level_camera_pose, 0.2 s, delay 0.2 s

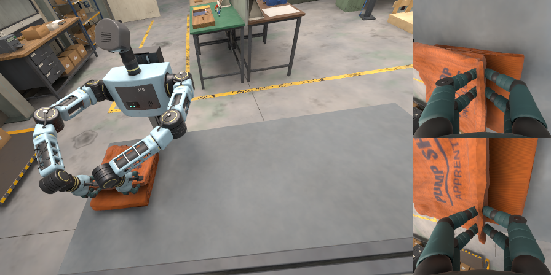R -615 725 453, -1 92 40, -1 40 -92, 1, tips 18 -11 129, 19 7 128, -19 8 129, -19 -11 130. L -429 725 458, -2 92 40, 4 40 -92, 3, tips 19 9 128, 19 -11 129, -19 -10 129, -19 9 128. Base. Camera 1635, -10 71 70, 99 13 0
R346681363499592540499540408001t500500500i500500500m500500500r500500500 L393681364498592540504540408003t500500500i500500500m500500500r500500500 B500500500

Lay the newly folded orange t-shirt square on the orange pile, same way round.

R346685360499591540500540409000t500518491i500474484m500472482r500531480 L393685362498592540505540409000t499484492i500529482m500529482r500473483
